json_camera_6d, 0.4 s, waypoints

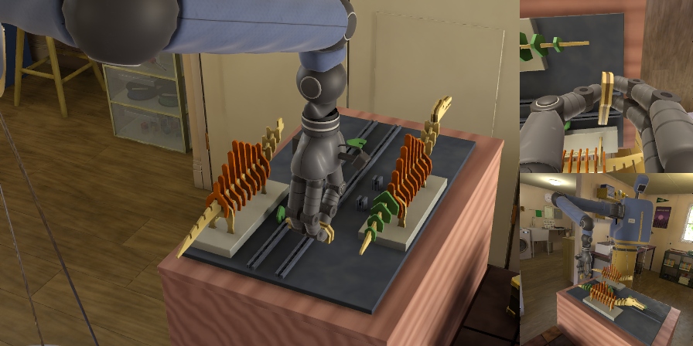R 99 86 1371, 2 87 49, -58 41 -70, 8, tips 0 -16 176, 15 16 177, -15 14 178. Base. Camera 927, -5 -85 -53
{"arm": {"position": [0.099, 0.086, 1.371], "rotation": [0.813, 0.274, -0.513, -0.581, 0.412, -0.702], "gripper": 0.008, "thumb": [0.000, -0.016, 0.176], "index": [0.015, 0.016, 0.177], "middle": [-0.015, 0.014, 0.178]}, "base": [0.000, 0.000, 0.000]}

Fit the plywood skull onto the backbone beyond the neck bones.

{"arm": {"position": [0.079, -0.029, 1.438], "rotation": [0.464, 0.446, -0.765, -0.886, 0.238, -0.399], "gripper": 0.000, "thumb": [0.000, 0.008, 0.163], "index": [0.015, -0.003, 0.169], "middle": [-0.015, -0.005, 0.169]}, "base": [0.000, 0.000, 0.000]}
